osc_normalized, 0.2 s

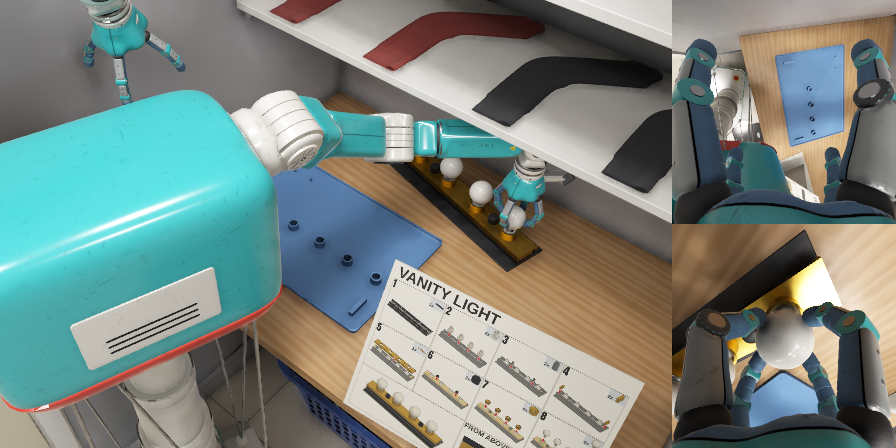R -30 -790 94, 0 1 -100, -29 96 1, 47, tips 0 -29 123, 30 0 123, 0 31 123, -31 0 123. L 272 -140 510, 32 -19 -93, 78 -50 37, 126, tips 0 73 123, 73 0 123, 0 -73 123, -73 0 123. Base. Camera -698 70 1157, 58 -36 -73, -51 -86 2

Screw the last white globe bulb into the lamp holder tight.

[-0.001, 0.004, -0.004, 0.003, -0.005, 0.389, 0.19, 0.000, -0.017, 0.002, 0.025, 0.000, 0.002, 0.000, 0.024, 0.002, -0.024, 0.000, 0.002, 0.000, 0.000, 0.000, 0.000, 0.000, 0.000, -1.00, 0.000, 0.000, 0.000, 0.000, 0.000, 0.000, 0.000, 0.000, 0.000, 0.000, 0.000, 0.000, 0.000, 0.000, 0.000]
